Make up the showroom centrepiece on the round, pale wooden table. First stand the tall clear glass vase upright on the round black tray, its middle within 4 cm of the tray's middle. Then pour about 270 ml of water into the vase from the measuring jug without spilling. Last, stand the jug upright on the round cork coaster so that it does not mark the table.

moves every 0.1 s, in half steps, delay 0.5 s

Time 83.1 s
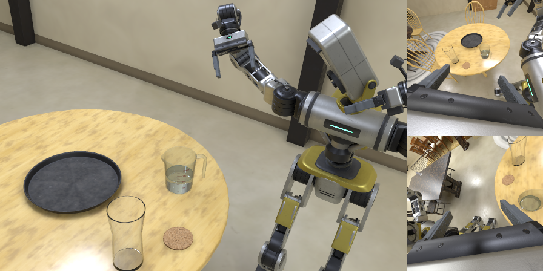C534 R537658580517564425410541515110e550679661 L608644506421555528550533580110e684674469

hold
R498500498
R496496489494496499500
R488492475486488497500e485502491
R479488459478482496500e476502485
R470484445472478497500e467504480
R458482429464478495500e458506472
R443484416456480494500e452510464
R429490403450484495500e447514457
R414500392450494495500e444518451
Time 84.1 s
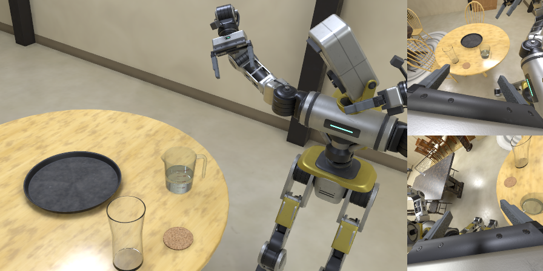C534 R537658578519562424410542512110e548680660 L608644506421555528550533580110e684674469

R400518384452504495500e445518445
R387542375456516498500e448520441
R378572371465526502500
R377600373477534506500
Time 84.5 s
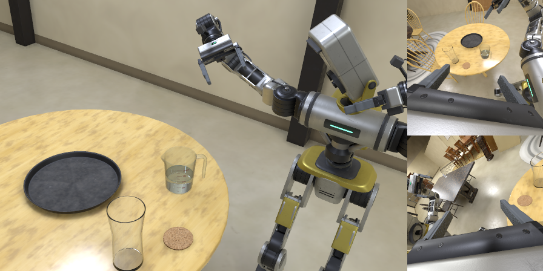C534 R528654563535539415412545484110e539681654 L608644506421555528550533580110e684674469

R382630380490540508500
R394654393502542513500
R409670408513542519500e469530435
R427676425522538522500e477526439
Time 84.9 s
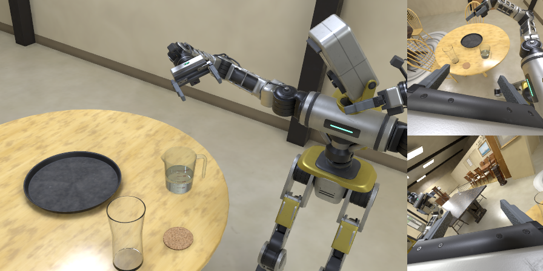C534 R507658539535507407413539470110e527685642 L608644506421555528550533580110e684675469

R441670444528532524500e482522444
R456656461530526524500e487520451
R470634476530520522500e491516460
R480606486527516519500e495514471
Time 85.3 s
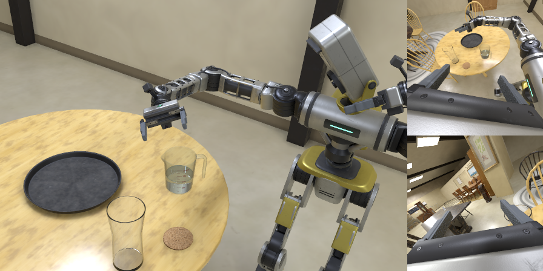C534 R483684513510499400405531490110e518691627 L608644506421555528550533580110e684674469

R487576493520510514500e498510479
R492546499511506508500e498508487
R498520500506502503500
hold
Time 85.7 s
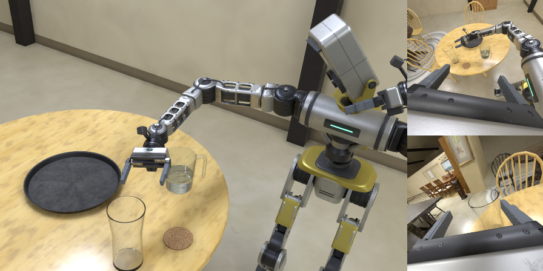C534 R470719500486517402402514517110e514696615 L608644506421555528550533580110e684674469

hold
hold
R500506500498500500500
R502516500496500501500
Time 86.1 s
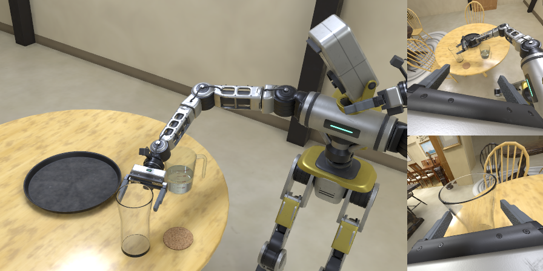C534 R466737498475528407403500526110e513699610 L608644506421555528550533580110e684674469

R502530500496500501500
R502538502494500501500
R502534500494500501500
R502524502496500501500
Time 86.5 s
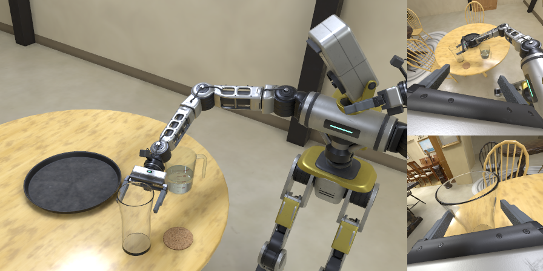C534 R467737498475529408403500526110e513698609 L608644506421555528550533580110e684674469

R500510500
hold
hold
hold
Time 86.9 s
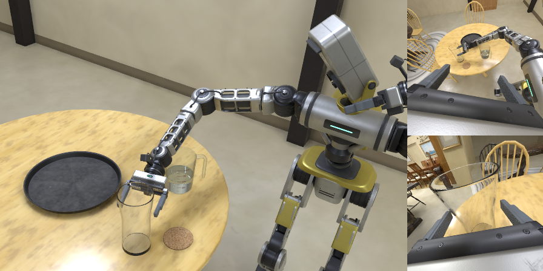C534 R467742499475527407403500526110e514705609 L608644506421555528550533580110e684674469

R499498494
R497496485
R495496475
R493498470
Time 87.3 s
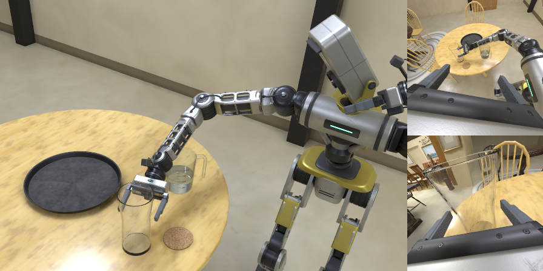C534 R467746499475524406403500526110e515709609 L608644506421555528550533580110e684674469

R494498477
R495500485
R497500493
hold
hold
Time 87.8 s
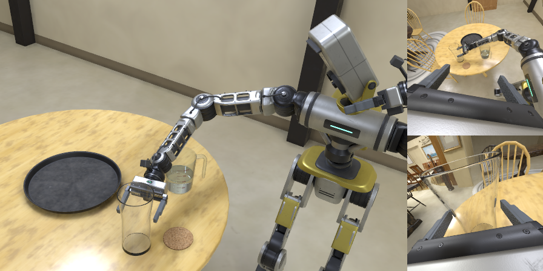C534 R466745496475524406403500526110e515709606 L608644506421555528550533580110e684674469

R500500500500500500460
R500500500500500500460
R500500500500500500460
R500500500500500500490
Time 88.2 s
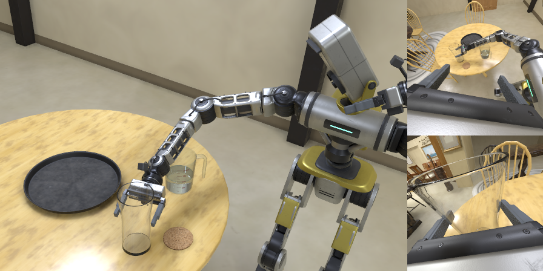C534 R465745492475524406403500526110e514709602 L608644506421555528550533580110e684674469

R500494500500500500490
R500484500500500500490
R500464500
R500440500
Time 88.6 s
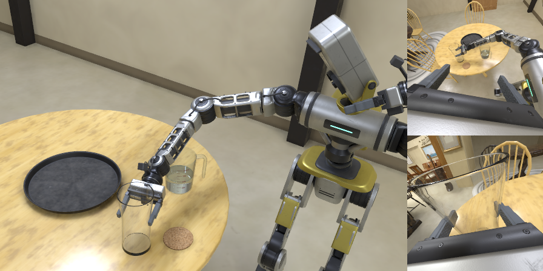C534 R465745492475524406403500526091e514709602 L608644506421555528550533580110e684674469

R500436502
R502450500
R500470500
hold
hold
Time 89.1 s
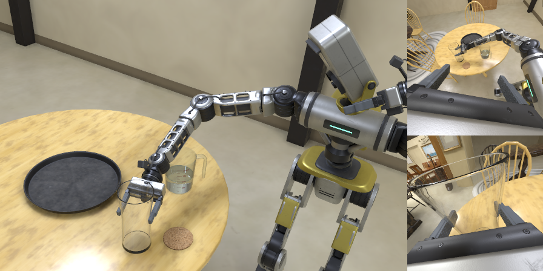C534 R465741492475525406403500526091e514707603 L608644506421555528550532580110e684675469

hold
R495492507498504502500
R485488517498508500500
R469482533500514500500
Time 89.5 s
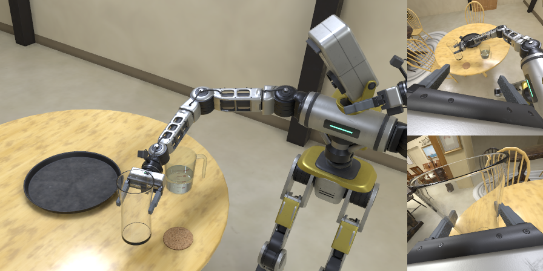C534 R465733492475525406403500526091e513700605 L608644506421555528550533580110e684674469

R457476545500520500500
R442472560500528502500
R434472571500532500500
R424474579498534500500
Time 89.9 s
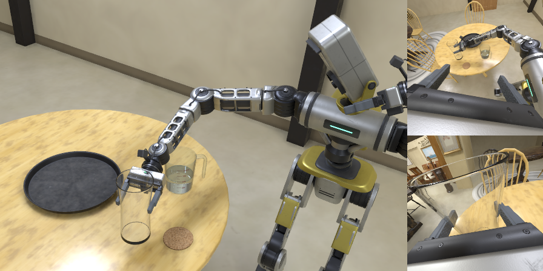C534 R464733493473524407404500528091e513700605 L608644506421555528550533580110e684674469

R424480581498536500500
R421490583500536502500
R423492583500536502500
R423496585500536500500
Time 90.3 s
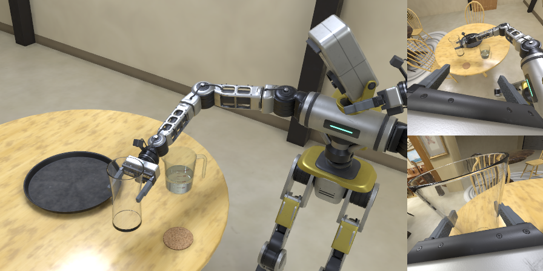C534 R454729504458524413410500544091e513698611 L608644506421555528550533580110e684674469

R421494585500536500500
R423498583500536500500
R425500584500536500500
R426506582500536500500
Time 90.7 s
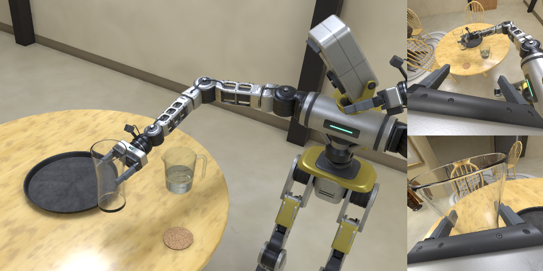C534 R438726521437524426424500565091e515695617 L608644506421555528550533580110e684675469

R428514582500536502500
R433526577500536502500
R437536574500534500500
R448544561500528500500
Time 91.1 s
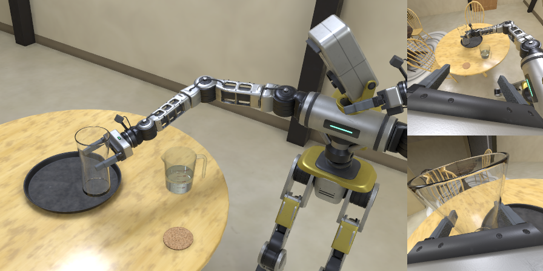C534 R421726539420524446444500583091e515695619 L608644506421555528550533580110e684674469

R458546549500524500500
R474544530500516500500
R486538518500510500500
R495530507
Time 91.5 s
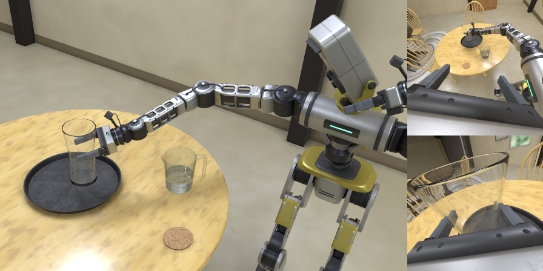C534 R405730556408524469468500595091e514698614 L608644506421555528550533580110e684674469

R500520502
R502510500
R502504500
hold
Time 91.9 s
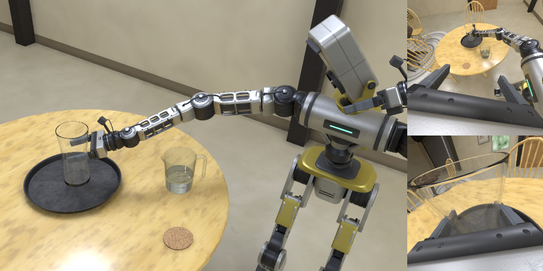C534 R397740565404524483483501598091e513705603 L608644506421555528550533580110e684674469

hold
hold
R500502500500500500519
hold
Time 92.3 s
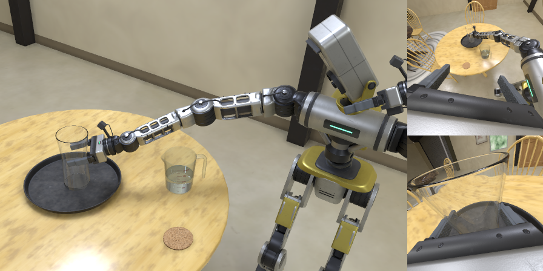C534 R397744566404524484484501599091e514709599 L608644506421555528550533580110e684674469

hold
hold
hold
hold
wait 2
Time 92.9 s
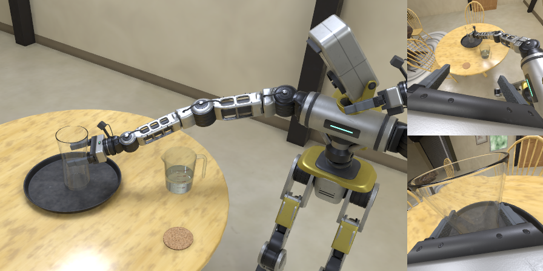C534 R397744566404524484484500599091e514709598 L608644506421555528550533580110e684675469

R504500501
R510498502
R520496504
R534494504
R551488510
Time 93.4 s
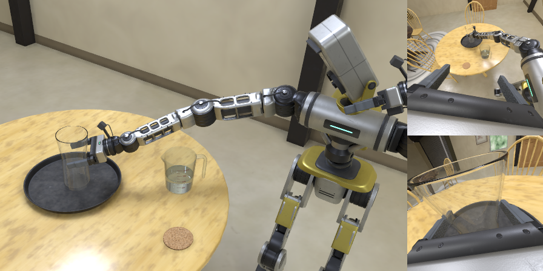C534 R397745566404524484484500599110e514709598 L608644506421555528550533580110e684675469

R567482513500498498500
R575476514501496496497
R579472515503490493500
R576470516504484491492
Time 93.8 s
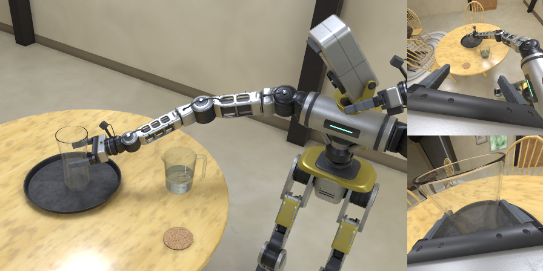C534 R399744566404524484484500599110e514708603 L608644506421555528550533580110e684674469

R572470518505480487500
R568470517505474483492
R566470518506470481500
R565470520508468479492
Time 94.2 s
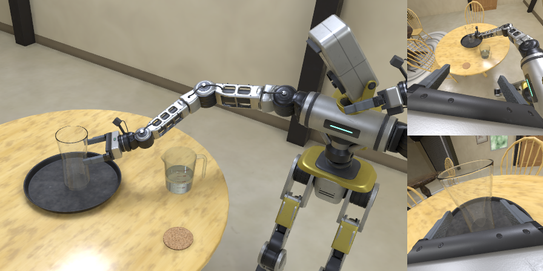C534 R412741569405525483483500598107e516699620 L608644506421555528550533580110e684675469

R566468518508468481500
R568468519509468483491
R569470521509466485500
R574474520509466485492
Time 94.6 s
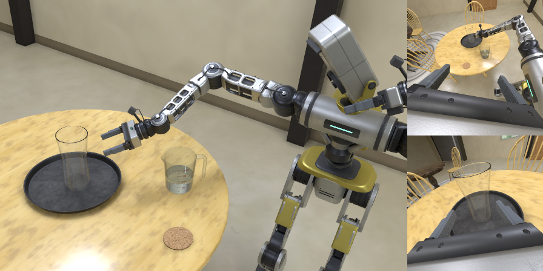C534 R428734572411535471469499595091e523687636 L608644506421555528551533580110e684675469

R575480522509466485500
R579486525510464488490
R582492528510464492500
R584496530507464493491
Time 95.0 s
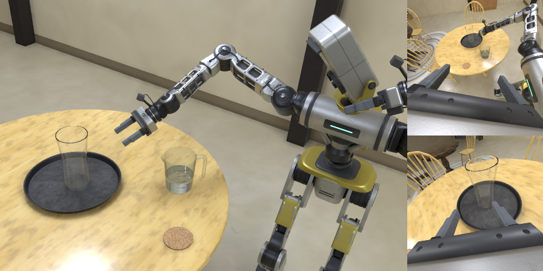C534 R442728577425548456449499586074e533671645 L608644506421555528550533580110e684675469

R585498532505464493500
R586498532505462495492
R587498533503462496500
R587498533500462498500
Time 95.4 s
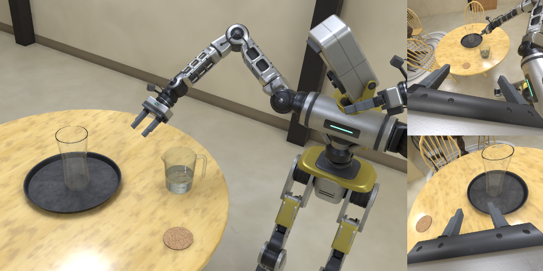C534 R458724582442558443429499571056e542650642 L608644506421555528550533580110e684674469

R587496535498462500500
R586498532498462502500
R584500530494462501500
R577508523492462500500e518510522
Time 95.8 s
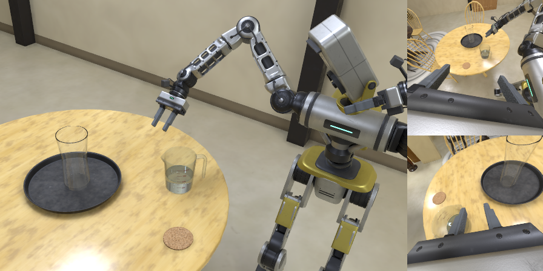C534 R476723588461563433413500550039e552644644 L608644506421555528550533580110e684674469

R566518515490464500500e501518518
R555534502488464500500
R540548491486464499500
R530560481486468497500
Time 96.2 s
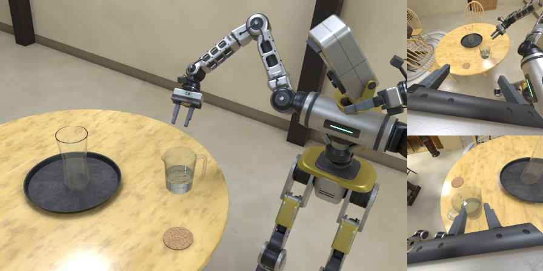C534 R495722595480563425403500525039e561643648 L608644506421555528550533580110e684675469

R521568473486472497500
R516566470484478497500
R511558474486486497500
R508544481490492498500
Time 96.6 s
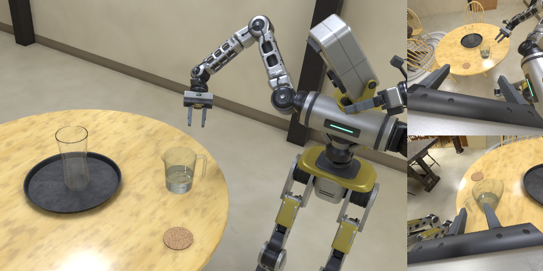C534 R510726598501557418400500499039e563647653 L609644506421555528550533580110e684674469

R505530487494496499500
R501518492
hold
hold
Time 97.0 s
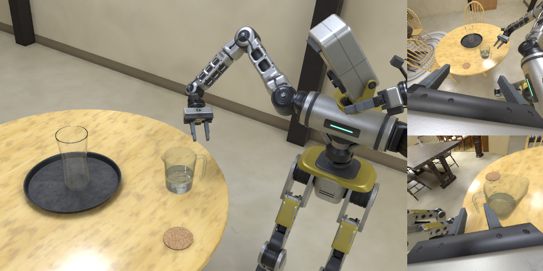C534 R514737594518549415402500480039e551660655 L608644506421555528550533580110e684674469

hold
R503502494
R505506487
R507512473
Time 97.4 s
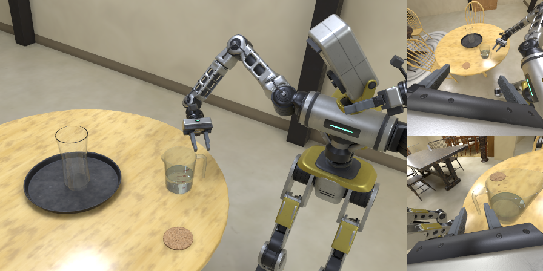C534 R516746590523542412403500474039e546667655 L608644506421555528550533580110e684674469

R509518463
R512520457
R512520457
R509520461
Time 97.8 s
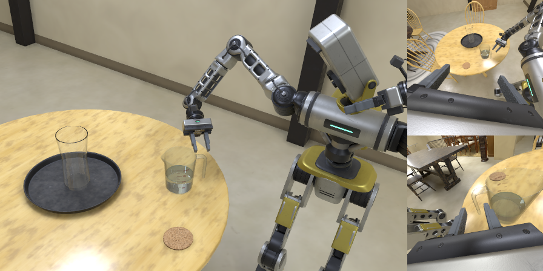C534 R516747589523543413403500474039e546667655 L608644506421555528550533580110e684674469

R508518467
R506512477
R505506487
R501502494
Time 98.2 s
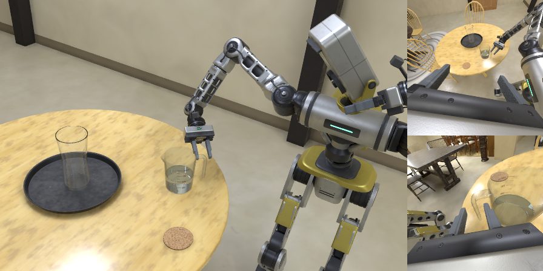C534 R518750581523543413403500474039e543670654 L608644506421555528550533580110e684674469

hold
hold
R500500500500500500461
hold
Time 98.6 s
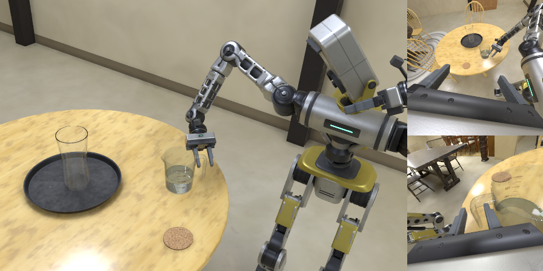C534 R520754575523543413403500474039e540673653 L608644506421555528550533580110e684674469

hold
hold
R500500500
R500492500
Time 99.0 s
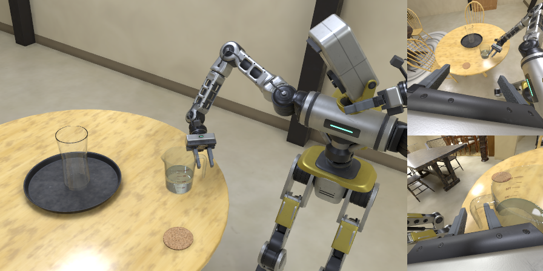C534 R520754574523543413403500474036e540673652 L608644506421555528550533580110e684674469

R502482500
R502466500
R502454500
R498456500
